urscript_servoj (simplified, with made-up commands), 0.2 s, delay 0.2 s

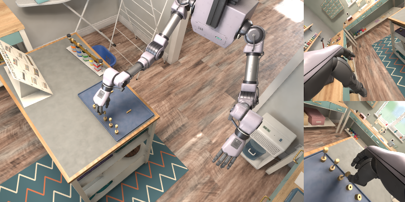R joints 47 -1 47 2 -57 -5, 726 -247 139, 0 0 -100, 100 9 0, 27, tips 15 26 124, 22 68 125, 5 68 125, -11 40 66, -27 38 59. L joints 32 28 98 28 -92 4, 592 425 292, 0 0 -100, -100 0 0, 96, tips 15 12 123, 26 -105 124, 5 -106 125, -16 -106 122, -40 -102 103. Torso joints 784. Base. Camera 1181 348 1292, -49 -30 -82, -62 78 9
right: servoj([0.8206, -0.0241, 0.8253, 0.0356, -1.0028, -0.0889])
right: rq_move(183)
right: set_thumb([0.015, 0.026, 0.124])
right: set_index([0.022, 0.068, 0.125])
right: set_middle([0.005, 0.068, 0.125])
right: set_ring([-0.011, 0.040, 0.066])
right: set_little([-0.027, 0.038, 0.059])
left: servoj([0.5548, 0.4829, 1.7042, 0.4807, -1.5981, 0.0619])
left: rq_move(0)
left: set_thumb([0.015, 0.012, 0.123])
left: set_index([0.026, -0.105, 0.124])
left: set_middle([0.005, -0.106, 0.125])
left: set_ring([-0.016, -0.106, 0.122])
left: set_little([-0.040, -0.102, 0.103])
set_torso([0.784])
set_base([0.000, 0.000, 0.0000])

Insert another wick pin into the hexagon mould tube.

right: servoj([0.8245, -0.0240, 0.7362, 0.0379, -0.9173, -0.0927])
right: set_ring([-0.012, 0.040, 0.065])
